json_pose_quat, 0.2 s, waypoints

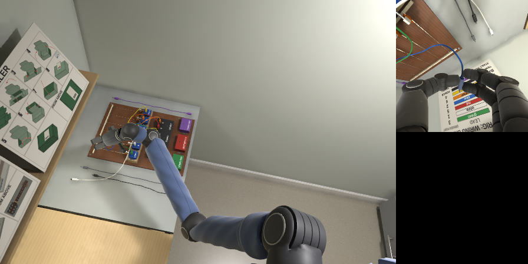R 828 -707 191, 64 -13 -76, 53 79 31, 3, tips 0 -15 158, 15 11 160, -15 11 160. Base. Camera 391 41 1557, -1 -56 -83, -98 -16 12
{"arm": {"position": [0.828, -0.707, 0.191], "rotation": [0.346, 0.322, 0.880, 0.050], "gripper": 0.003, "thumb": [0.000, -0.015, 0.158], "index": [0.015, 0.011, 0.160], "middle": [-0.015, 0.011, 0.160]}, "base": [0.000, 0.000, 0.000]}

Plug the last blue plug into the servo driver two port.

{"arm": {"position": [0.821, -0.712, 0.196], "rotation": [0.342, 0.372, 0.861, 0.057], "gripper": 0.001, "thumb": [0.000, -0.010, 0.156], "index": [0.015, 0.006, 0.158], "middle": [-0.015, 0.006, 0.158]}}
